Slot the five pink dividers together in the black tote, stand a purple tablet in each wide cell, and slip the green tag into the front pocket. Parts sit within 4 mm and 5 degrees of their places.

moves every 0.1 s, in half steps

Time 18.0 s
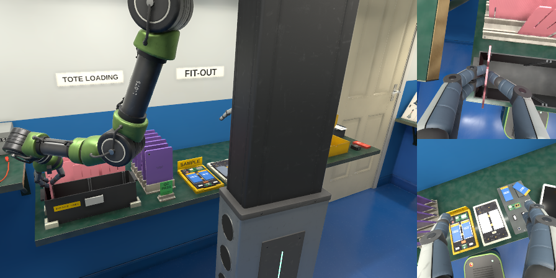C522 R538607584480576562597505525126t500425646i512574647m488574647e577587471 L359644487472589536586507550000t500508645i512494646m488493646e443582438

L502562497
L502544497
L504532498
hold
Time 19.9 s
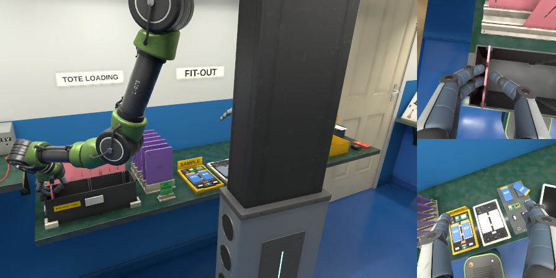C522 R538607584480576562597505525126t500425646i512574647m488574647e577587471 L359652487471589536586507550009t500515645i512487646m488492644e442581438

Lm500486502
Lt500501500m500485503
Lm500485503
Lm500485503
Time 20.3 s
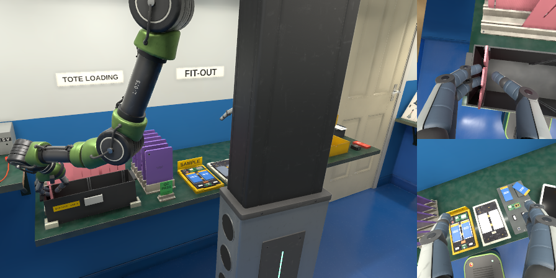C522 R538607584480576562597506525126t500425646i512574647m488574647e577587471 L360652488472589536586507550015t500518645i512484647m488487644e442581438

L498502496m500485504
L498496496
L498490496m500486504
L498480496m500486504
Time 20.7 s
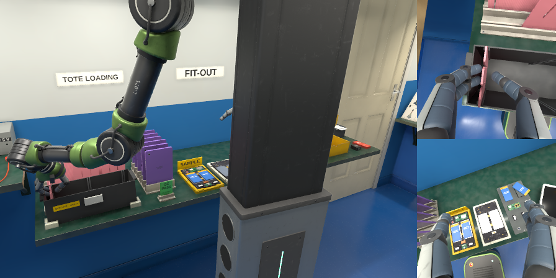C522 R538607584480576562597506525126t500425646i512574647m488574647e577587471 L360651488472589536586507550017t500518645i512484647m488484646e442581438

L498470496m500486504
L497462498
L496456499500498500500
L497460508500486500500m500494501
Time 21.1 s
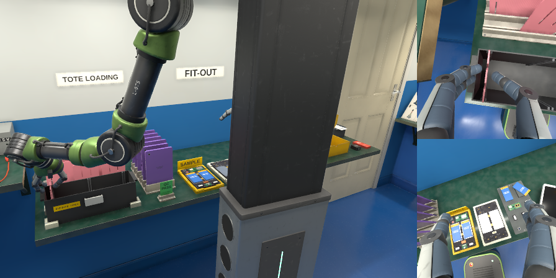C522 R538607584480576562597505525126t500425646i512574647m488574647e577587471 L359647487472589536586507550022t500518645i512484647m488473649e443582438

L495470519500474500500m500507499
L492478529500460500500m500511498
L490482535500454500500
L489482537500450500500m500506498
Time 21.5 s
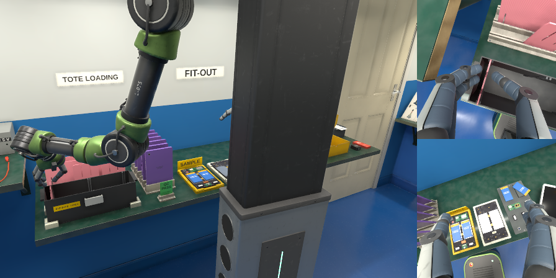C522 R538607584480576562597505525126t500425646i512574647m488574647e577587471 L357643491465589529574507567018t500518645i512484647m488481648e445583439

L490484538502448501500m500503499
L487484538502448501500
L487484538502448501500
L487484538500448500500
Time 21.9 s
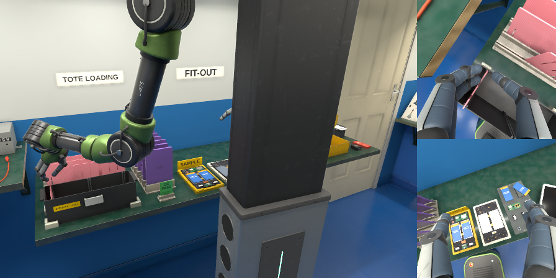C522 R538607584480576562597505525126t500425646i512574647m488574647e577587471 L355641497459589520556507583017t500518645i512484647m488483647e449583440

L487484538500448500500
L486486540500448500500
L486488543500448503500
L486492543500448503500
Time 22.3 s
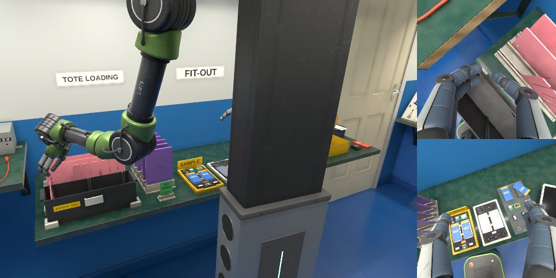C522 R538607584480576562597505525126t500425646i512574647m488574647e577587471 L352639504455589506527507596017t500518645i512484647m488483647e449583443

L485496544499448502500
L482498545500448500500
L481500546500448500500
L483502548502448501500
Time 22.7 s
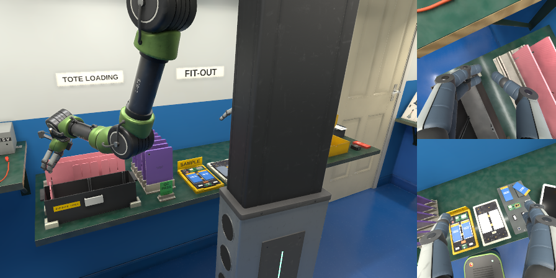C522 R538607584480576562597505525126t500425646i512574647m488574647e577587471 L349639510455589492499508600017t500518645i512484647m488483647e447582448

L483502548502448501500
L483502548502448501500
L483502548500450500500
L482502545500450500500
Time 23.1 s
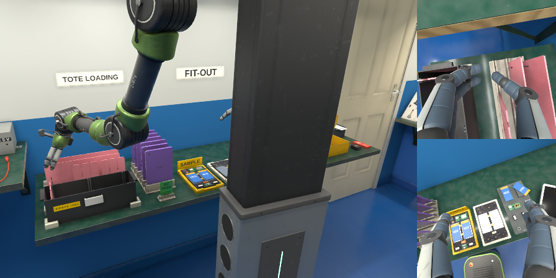C522 R538607584480576562597505525126t500425646i512574647m488574647e577587471 L346640518459589480472508596017t500518645i512484647m488483647e442578456

L484500543500452500500
L487500536500460500500
L492498527502472501500
L496498515502484501500
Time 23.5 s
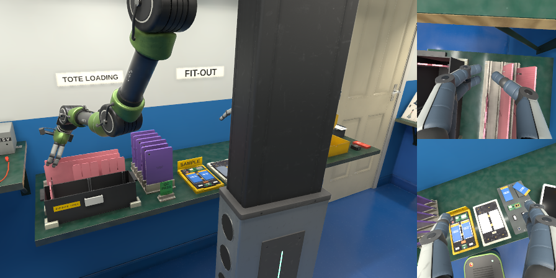C522 R538607584480576562597505525126t500425646i512574647m488574647e577587471 L344640523464589472453508588017t500518645i512484647m488483647e436572465

hold
hold
hold
hold
L503498500
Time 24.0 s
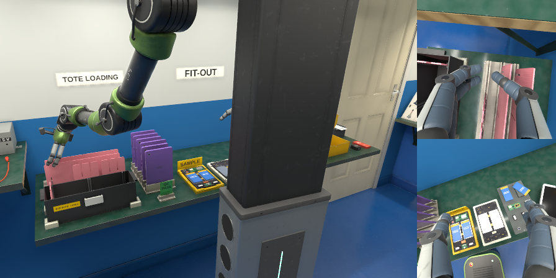C522 R538607584480576562597505525126t500425646i512574647m488574647e577587471 L344640524464589472451508587017t500518645i512484647m488483647e435571466

B500499500
B501491500
B503476500
B505460499
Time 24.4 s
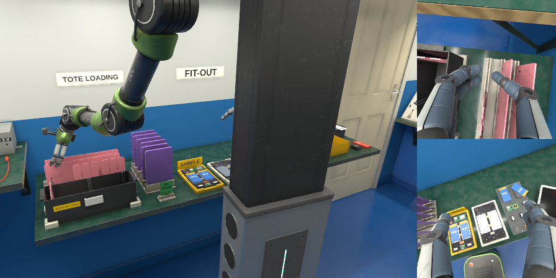C522 R541606586481576562597505525126t500425646i512574647m488574647e580587472 L347641526465589472451508587017t500518645i512484647m488483647e439571468

B506449499
R518504507 B507444499
B507447499
B505456499
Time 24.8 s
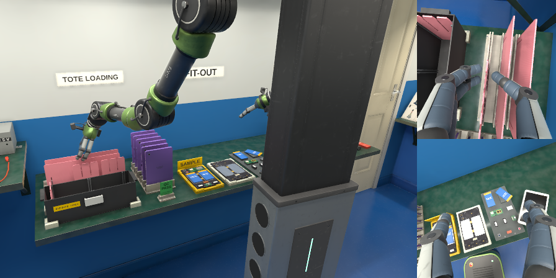C522 R562607597480576562597506524126t500425646i512574647m488574647e599587483 L368639537464589472451508587017t500518645i512484647m488483647e458571479

B503472499
B501488500
hold
hold
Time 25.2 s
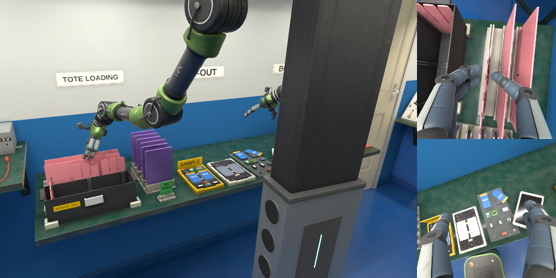C522 R568607600480576562597506524126t500425646i512574647m488574647e606587486 L374640540464589472451508587017t500518645i512484647m488483647e464571483

hold
hold
L512492504499500502500
hold
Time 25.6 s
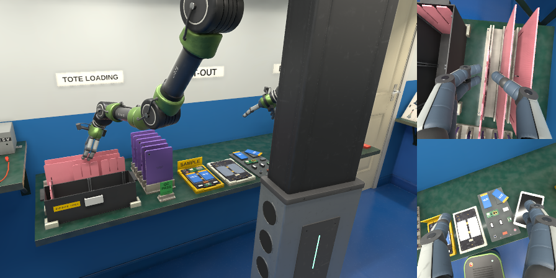C522 R568607600480576562597505524126t500425646i512574647m488574647e606587486 L373640540464589472451508587017t500518645i512484647m488483647e464571482

hold
hold
hold
hold
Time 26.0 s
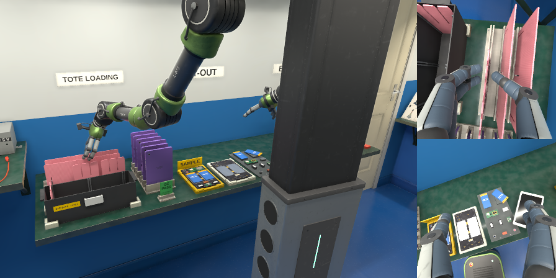C522 R568607600480576562597505524126t500425646i512574647m488574647e606587486 L373640540464589472451508587017t500518645i512484647m488483647e464571483

hold
hold
L504498498
L499508494
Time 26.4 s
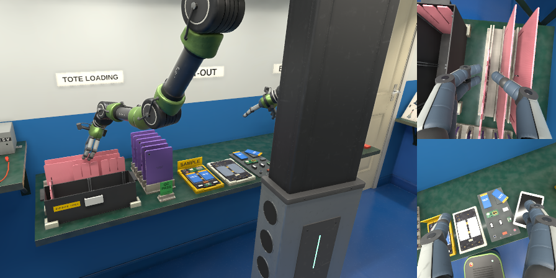C522 R568607600480576562597505524126t500425646i512574647m488574647e606587486 L373640540464589472451508587017t500518645i512484647m488483647e464571483

L493520489
L490530487500498500500
L490536490
L495538493
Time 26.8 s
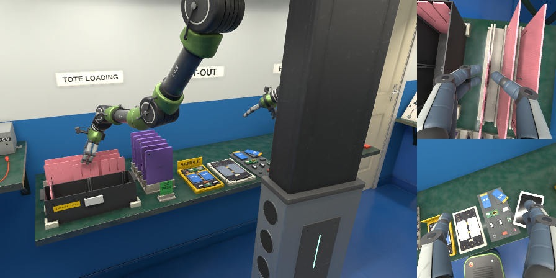C522 R567607599480576562597505524126t500425646i512574647m488574647e606587486 L372645539464589471450508586017t500518645i512484647m488483647e463570483

L500538497
L502532497
L504528498
hold
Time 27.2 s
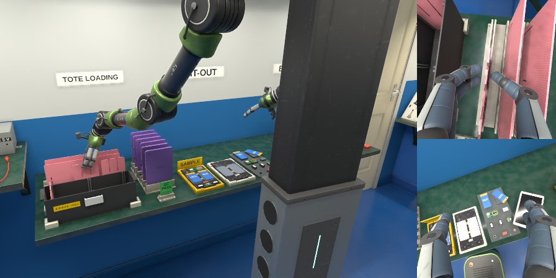C522 R568607600480576562597505524126t500425646i512574647m488574647e606587486 L372650538464589471450508586017t500518645i512484647m488483647e461568485

L501508498
hold
hold
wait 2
L504498498t500495500i500505500m500505500
